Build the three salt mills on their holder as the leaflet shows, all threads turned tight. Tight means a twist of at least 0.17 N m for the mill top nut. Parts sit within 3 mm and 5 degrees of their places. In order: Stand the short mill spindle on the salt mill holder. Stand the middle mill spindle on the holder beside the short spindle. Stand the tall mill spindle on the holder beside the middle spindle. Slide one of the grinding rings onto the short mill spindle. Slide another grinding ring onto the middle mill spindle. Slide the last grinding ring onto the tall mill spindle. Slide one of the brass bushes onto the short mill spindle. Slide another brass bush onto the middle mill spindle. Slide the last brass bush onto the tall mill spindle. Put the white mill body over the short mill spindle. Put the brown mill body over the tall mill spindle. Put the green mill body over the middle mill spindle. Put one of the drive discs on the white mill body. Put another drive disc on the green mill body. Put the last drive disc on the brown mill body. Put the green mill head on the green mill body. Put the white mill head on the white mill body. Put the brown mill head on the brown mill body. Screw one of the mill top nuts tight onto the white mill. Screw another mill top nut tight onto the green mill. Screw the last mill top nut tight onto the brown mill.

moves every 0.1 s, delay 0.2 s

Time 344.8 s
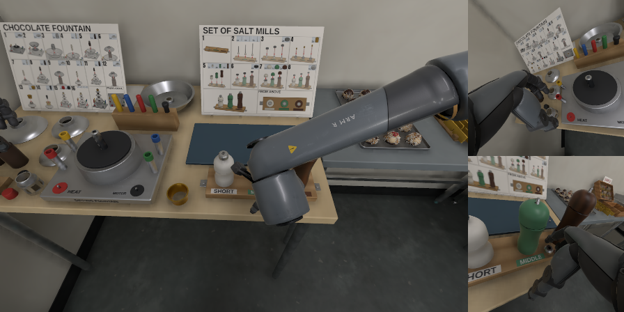C548 R523619324477596519571503570072t517487622i529605624m506544575r487540567e586522301 L389572328500600499547499412056t517490624i527417625m506417624r487460566e387512219 E500549

R499489479
R499491480
R499495487
hold
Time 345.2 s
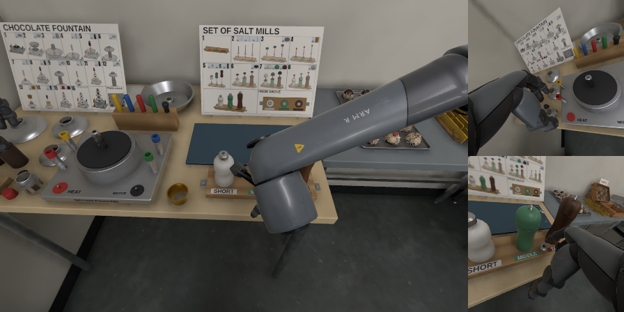C548 R523613317477596519571503570072t517487622i529605624m506544575r487540567e587518299 L389572328500600499547499412056t517490624i527417625m506417624r487460566e386512219 E500549

R500500500
hold
hold
hold
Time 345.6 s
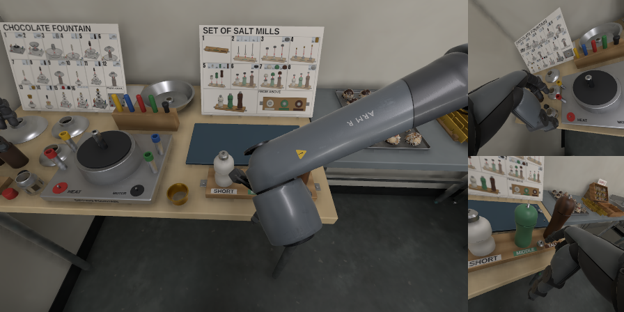C548 R523612314477596519571503570072t517487622i529605624m506544575r487540567e586517299 L389572328500600499547499412056t517490624i527417625m506417624r487460566e386512219 E500549

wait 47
R501499501502504501500t500511502i499491502
R502499503504508502500t500516502i499486502e493500503
R503498504505512502500t500517501i499485501
R503497505506514503500t500513500i499489500
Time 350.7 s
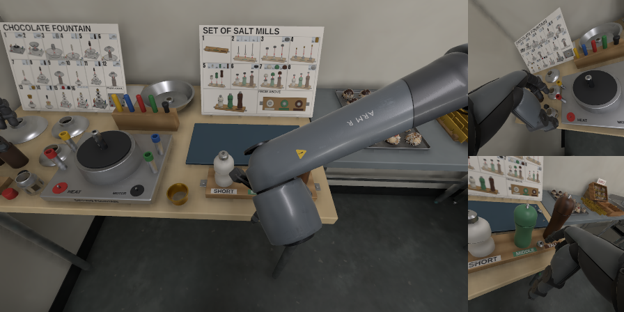C548 R523612314477595520573503568069t517489622i529604624m506544575r487540567e586518299 L389572328500600499547499412056t517490624i527417625m506417624r487460566e386512219 E500549

R504498505507515503500t500512500i499490500
R504498506507516503500t500510500i499489500
R504498506507516503500t500508500i499489500
R504498506507516503500t500504500i500496500
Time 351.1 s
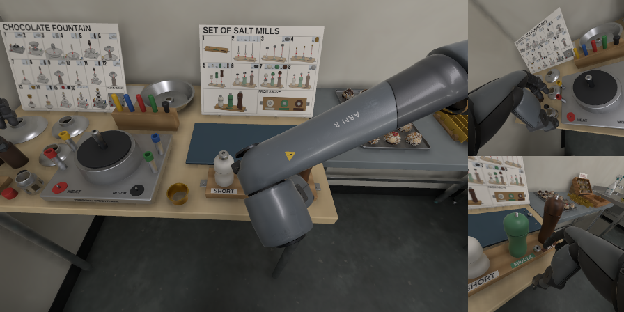C548 R524611316478592533585501553041t517508623i527586625m506544575r487540567e583519301 L390572328500600499547499412056t517490624i527417625m506417624r487460566e387512219 E500549

R503498506507516504500i500496500
R503498506507516504500
R504498506507516503500t500502500
R504498506507516503500t500503500i500495499
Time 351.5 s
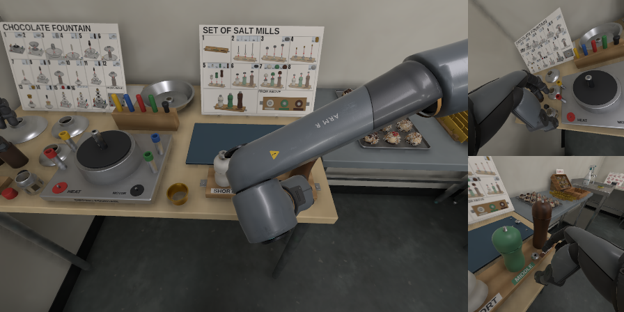C548 R526609320483587547595502531029t517516624i526577625m506544575r487540567e579522304 L389572328500600499547499412056t517490624i527417625m506417624r487460566e387512219 E500549

R503498506507515503500t500501500i500499500e488500504
R503498506507515503500t499501500e484493503
R502498506507516503500e483490502
R502500506506516504500i500501500e485493501
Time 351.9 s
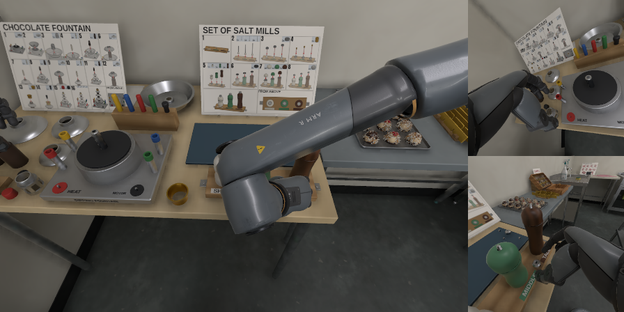C548 R528608323492580559600505507025t517518624i526573625m506544575r487540567e575524306 L389572328500600499547499412056t517490624i527417625m506417624r487460566e386512219 E500549

R502506507506514503500e489502504
R503513506505512502500
R503521503503507501500
R501524500501502501500
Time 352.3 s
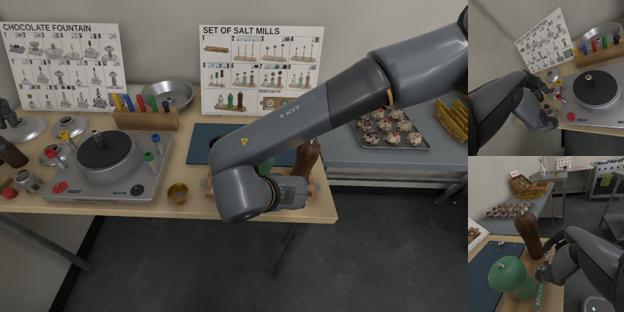C548 R529609326503574568598510485025t516518624i526575625m506544575r487540567e569522307 L390572328500600499547499412056t517490624i527417625m506417624r487460566e387512219 E500549

R500515499
R500505499500500500500
hold
hold
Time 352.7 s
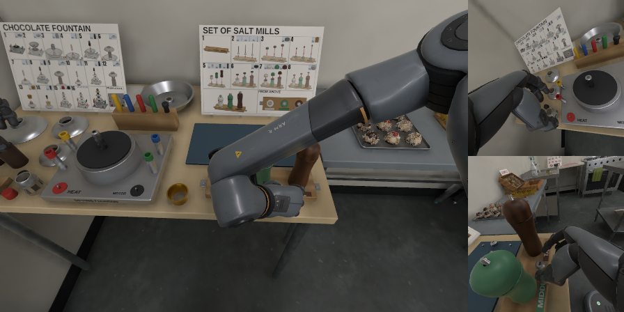C548 R530617327506572569597512479025t516518624i526575625m506544575r487540567e566529310 L389572328500600499547499412056t517490624i527417625m506417624r487460566e387512219 E500549

R502504504
R503509508499500500500
R503511506
R502511503
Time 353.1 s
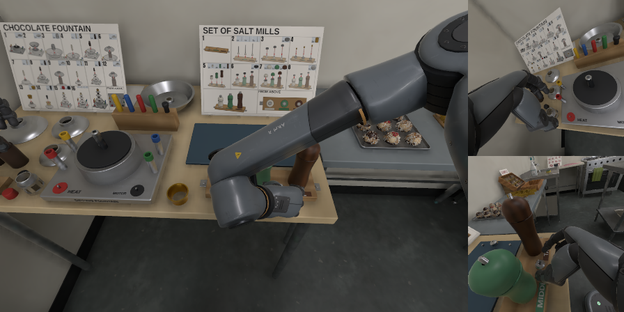C548 R530618327506572569597512479025t516518624i526575625m506544575r487540567e566529310 L389572328500600499547499412056t517490624i527417625m506417624r487460566e387512219 E500549

R501511501
R500510500
hold
R499502500500500500500
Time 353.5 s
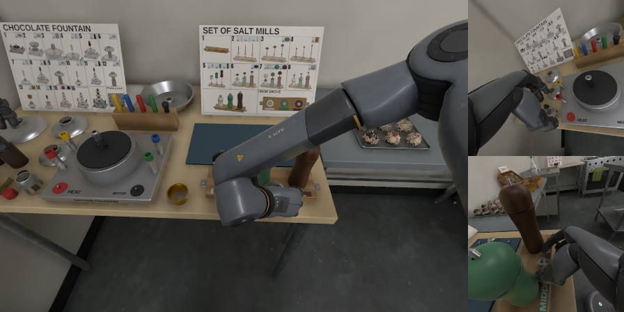C548 R531623329506573569597512479025t516518624i526575625m506544575r487540567e566533311 L389572328500600499547499412056t517490624i527417625m506417624r487460566e386512219 E500549

hold
hold
Rt500503500i500496500
Rt500505500i499494500
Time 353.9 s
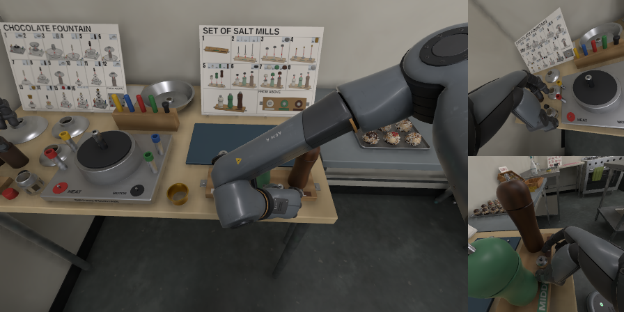C548 R531624329507572569597511479025t517518624i526575625m506544575r487540567e565533311 L389572328500600499547499412056t517490624i527417625m506417624r487460566e386512219 E500549

hold
Rt500505500i500493500
Ri499493500
Rt499505500i499493500
Rt499505500i499492499
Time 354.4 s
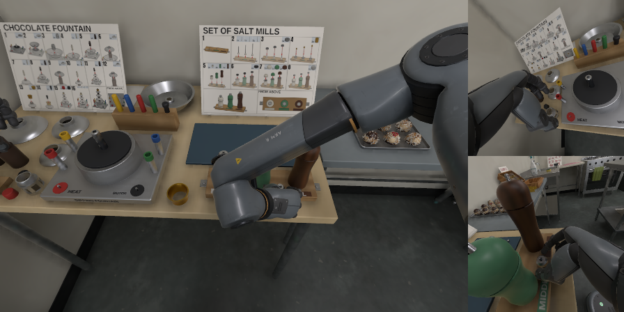C548 R531624329507572569597511479019t518522624i526570626m506544575r487540567e565533311 L390572328500600499547499412056t517490624i527417625m506417624r487460566e387512219 E500549

R501502500t499506499i499492499
Rt499506499i500493499
Rt499503499i500499499
Rt499508498i499494498m500500499r500500499
